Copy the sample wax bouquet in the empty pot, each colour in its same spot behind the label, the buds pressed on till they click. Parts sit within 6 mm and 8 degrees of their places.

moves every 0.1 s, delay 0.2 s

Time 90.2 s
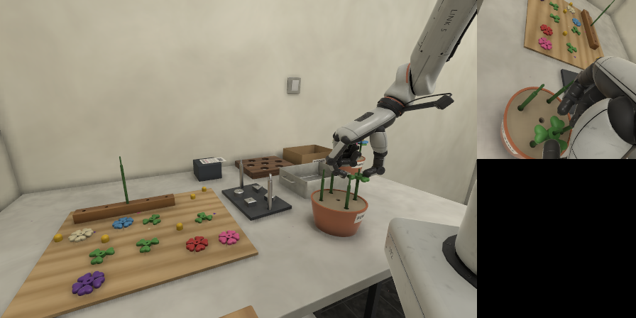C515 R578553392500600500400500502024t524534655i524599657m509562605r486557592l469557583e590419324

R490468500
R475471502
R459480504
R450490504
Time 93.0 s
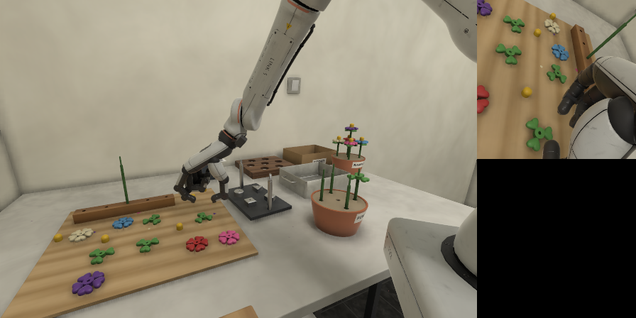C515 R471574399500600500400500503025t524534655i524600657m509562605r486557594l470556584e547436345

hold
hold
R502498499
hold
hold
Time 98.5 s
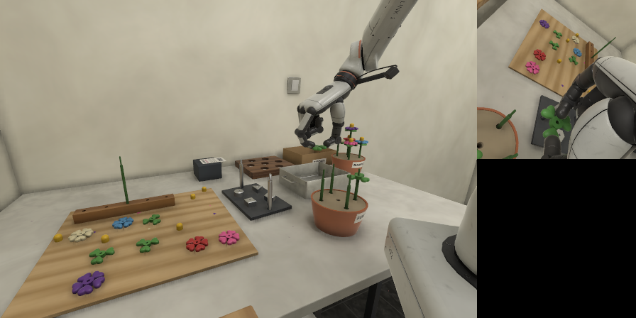C515 R558535407498600501403499475015t524540655i525590656m509564589r486561579l469559572e584420330

R509500500499499498500
R502500500
hold
hold
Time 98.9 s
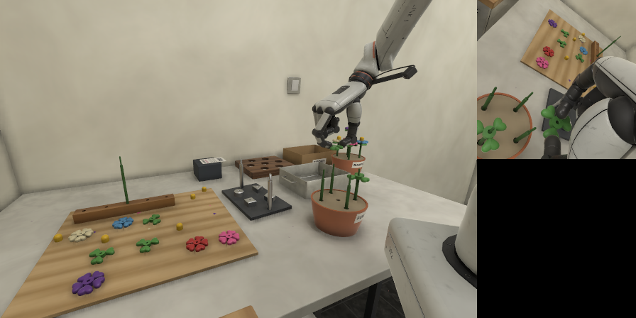C515 R569536407499600500404499472015t524540655i525590656m509564589r486561579l469559572e587422332

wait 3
R499499499
hold
R499500499
hold
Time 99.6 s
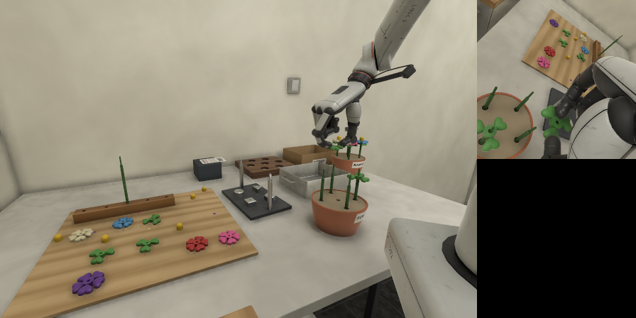C515 R568536407500600500404500472015t524540655i525590656m509564589r486561579l469559572e587422333

hold
R500504497
R501509494500501500500
R501515492
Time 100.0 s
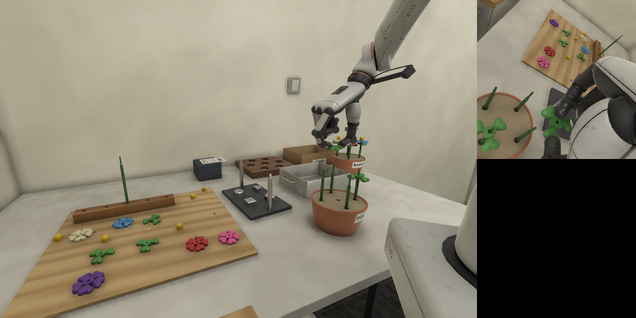C515 R568536407500600500404500472015t524540655i525590656m509564589r486561579l469559572e587422333

R501518492501502500500t502508497i500495499
R501517495
R500514497500500500500
R500510499
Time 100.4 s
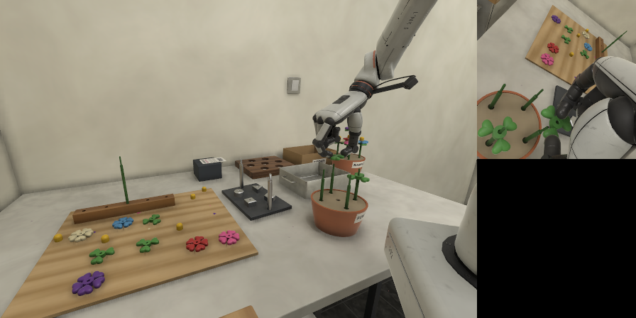C515 R569544404500600500403500474015t525540655i525590657m509564589r486561579l469559572e587422334

R500507499
R500503500
hold
hold
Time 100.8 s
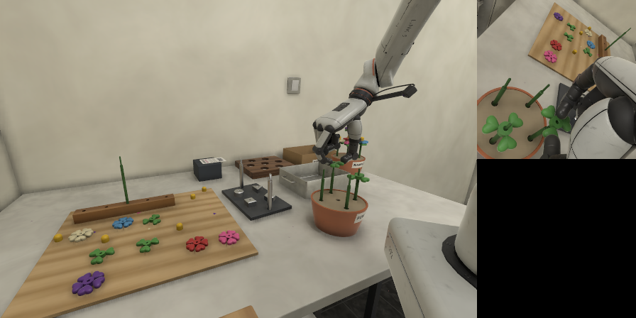C515 R569547404500600500403500474015t525540655i524591657m509564589r486561579l469559572e587423336

hold
R500505499t501510496i501492497
R500511499
R499514499t501511496i501491497
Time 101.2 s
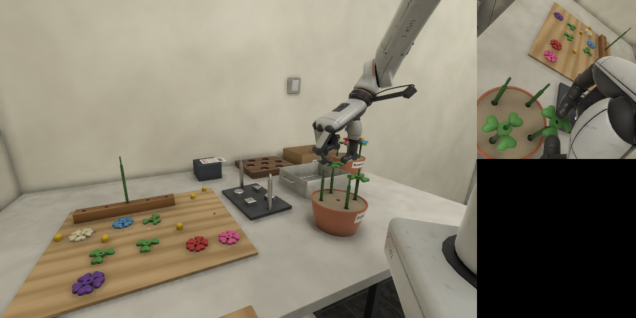C515 R569548405500600500403500474015t525540655i524591657m509564589r486561579l469559572e587423336

R499512499t501508497i501493498
R500506498t500503499i500498499
Rt500499500i500501500
Rt500499500i500502500
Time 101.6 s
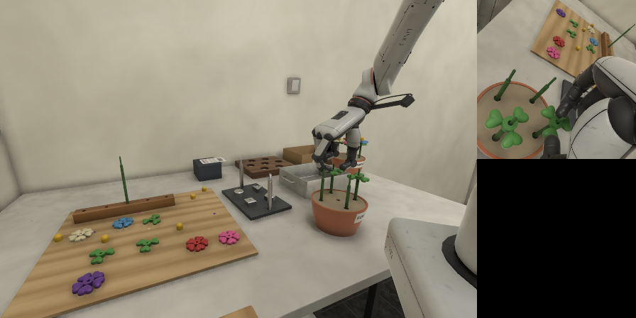C515 R569553404500600499403500474015t525540655i525590657m509564589r486561579l469559572e588425339

Rt500498500i500502500
Rt500497500i500503500
Rt499494500i499506500m500499503r500499502l500499502
Rt499496500i499506500m500499508r500500505
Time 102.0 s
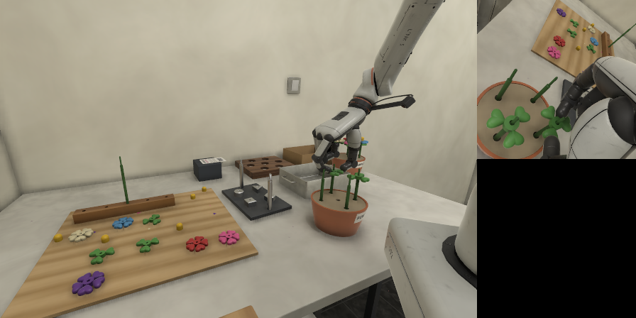C515 R569553404500600500403500474018t525539655i525592657m509564589r486561579l469559572e588425339

Rm500497510r500499506l501497507
Rm500499510r500495507l501499504
Rt499501500m500500508r500496506l501498508
Rr500498506
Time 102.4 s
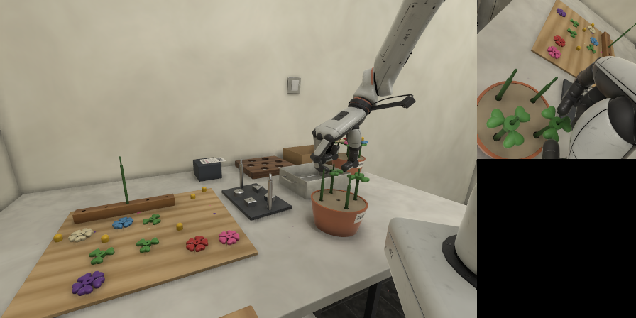C515 R569553404500600500403500474024t524534655i524599657m509561598r486560585l469557577e588425339

Rm500500503r500501505l501499505
Rr500500503
Rm500500501r500500502l501500502
R499499500
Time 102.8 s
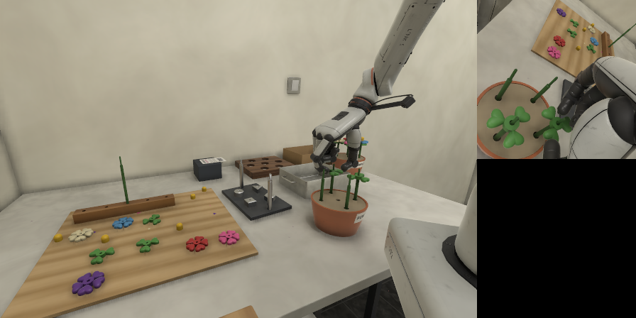C515 R569553404500600500403500474024t524535655i524599657m509562605r486557592l470556583e588425339

R499493500
R498486499t500499500i500501500
R493477497
R485473495500499500500
R470481491500498500500
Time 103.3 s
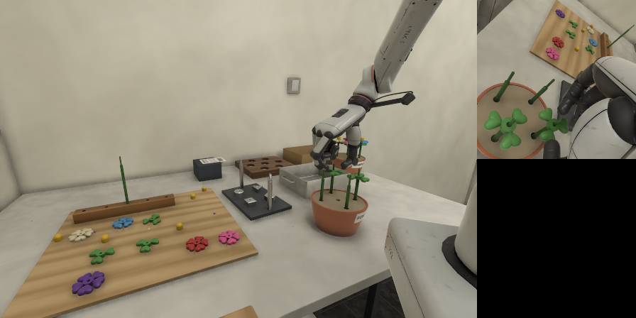C515 R569551404500600500403500474024t524535655i524599657m509562605r486557594l470556585e588424337

R456493487500497500500
R449499486500496500500
R449499486500496501500
R448499485500496501500
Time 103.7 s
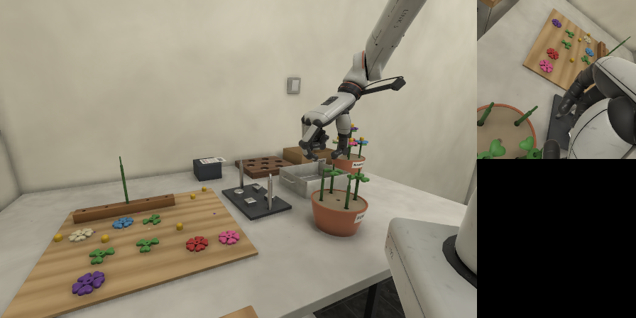C515 R557543401500600500404500471025t523534655i523600657m509562605r486557594l470556585e583420330

R449500485500496501500
R450500486500496502500
R450499486500497502500
R450499486501497502500
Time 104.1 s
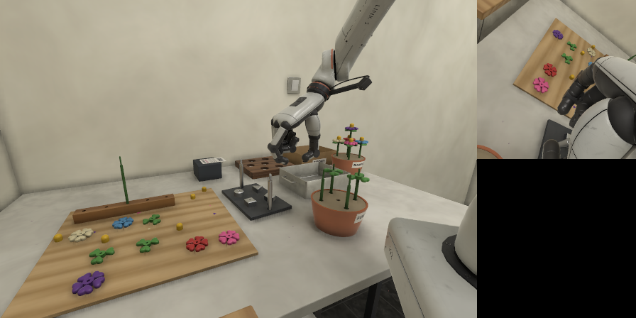C515 R534543394502600500406501465025t523534655i523600657m509562605r486557594l470556585e576419327

R449499486501496502500
R449499486500496502500
R450499486500497502500
R450500486500497502500
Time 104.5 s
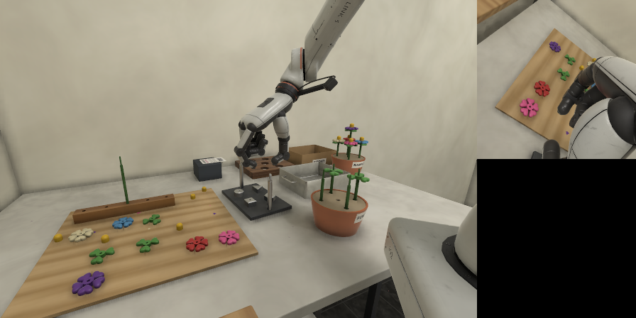C515 R512543387501600500408501460025t523534655i523600657m509562605r486557594l470556585e570420327

R449500486501496502500
R449500486501496502500
R449501486500496502500
R450503486500497502500
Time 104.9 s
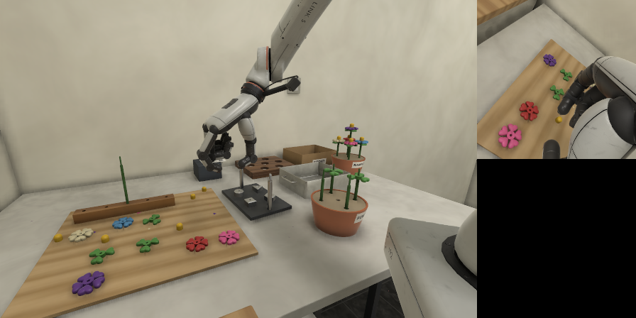C515 R490543380501600500411501455025t523534655i523600657m509562605r486557594l470556585e562422328

R450507486500497502500
R451510486500496502500
R452514487501496502500
R453517487501496502500
